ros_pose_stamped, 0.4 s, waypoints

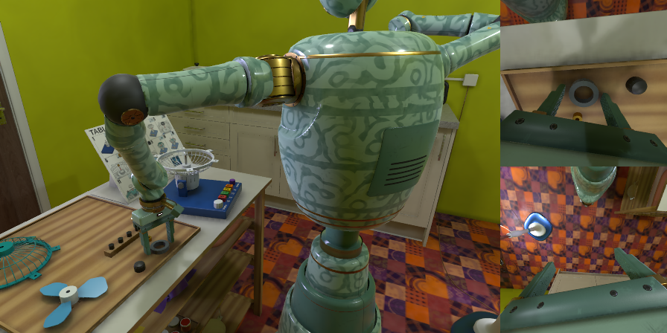R 235 -399 402, 0 0 -100, 57 82 1, 110. L 195 505 24, 0 -1 -100, -35 94 -1, 66. Base. Camera -585 618 573, 82 -42 -38, -46 -89 0
right_pose: {position: {x: 0.2348, y: -0.3992, z: 0.4017}, orientation: {x: 0.297, y: 0.955, z: 0.002, w: 0.002}}
right_gripper: {position: 0.1100}
left_pose: {position: {x: 0.1954, y: 0.5053, z: 0.0235}, orientation: {x: 0.178, y: -0.984, z: 0.003, w: 0.002}}
left_gripper: {position: 0.0664}
base: {forward: 0.0000, left: 0.0000, turn_left: 0.000}

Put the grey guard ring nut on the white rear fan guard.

right_pose: {position: {x: 0.2345, y: -0.3996, z: 0.4015}, orientation: {x: 0.297, y: 0.955, z: 0.003, w: 0.002}}
left_pose: {position: {x: 0.1951, y: 0.5049, z: 0.0235}, orientation: {x: 0.178, y: -0.984, z: 0.003, w: 0.001}}
left_gripper: {position: 0.0264}
base: {forward: 0.0000, left: 0.0001, turn_left: 0.000}
